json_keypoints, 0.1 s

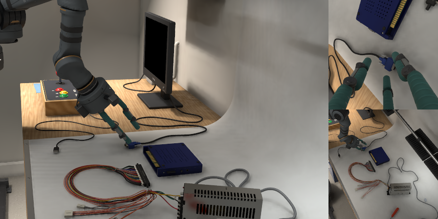R 575 29 55, 56 27 -79, 1 -95 -31, 52. Base. Camera 653 -1263 563, 2 95 -31, 100 -1 4
{"arm": {"points": [507.5, -3.2, 149.0, 574.2, 62.9, 66.0, 575.0, -5.5, 43.5]}, "base": [0.0, 0.0, 0.000]}

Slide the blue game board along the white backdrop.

{"arm": {"points": [514.9, 6.1, 129.8, 580.9, 72.9, 46.9, 582.5, 4.5, 24.4]}}
